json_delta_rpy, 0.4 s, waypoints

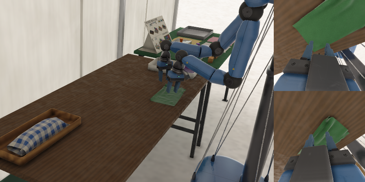R 542 -13 872, -6 0 -100, -67 -74 4, 42. L 438 144 872, 14 0 -99, -67 -74 -9, 42. Base. Camera -31 1911 1632, 34 -85 -40, -92 -39 7

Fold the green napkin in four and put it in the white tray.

{"right": {"position": {"x": -3.1, "y": 44.0, "z": -11.5}, "rotation": {"roll": 2.9, "pitch": 3.1, "yaw": 23.3}}, "left": {"position": {"x": -20.8, "y": -41.4, "z": -12.8}, "rotation": {"roll": -5.6, "pitch": -3.8, "yaw": 23.8}}, "base": {"forward": -0.1, "left": 0.0, "turn_left": 0.0}}
